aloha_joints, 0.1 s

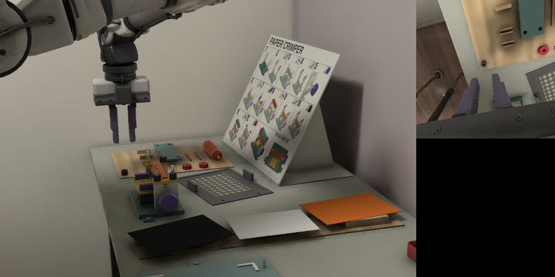R joints -17 102 -106 109 -83 71 27, 407 443 813, -1 0 -100, 99 11 0, 23. Torso joints 604. Base. Camera 429 -958 1191, 10 96 -27, 99 -12 -3
[-0.302, 1.780, -1.853, 1.903, -1.454, 1.233, 0.472, 0.21, 0.604, 0.000, 0.000, 0.000]

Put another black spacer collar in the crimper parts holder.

[-0.192, 1.829, -1.806, 1.982, -1.415, 1.250, 0.435, 0.17, 0.604, 0.000, 0.000, 0.000]
